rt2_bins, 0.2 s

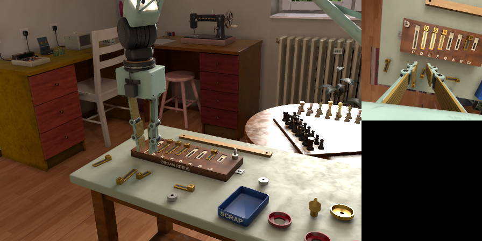R 792 -414 844, 0 -1 -100, -100 -6 0, 32. Base. Camera 147 381 1326, 51 -78 -37, -85 -53 -4

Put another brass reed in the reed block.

0 135 170 127 127 128 132 208 128 128 128
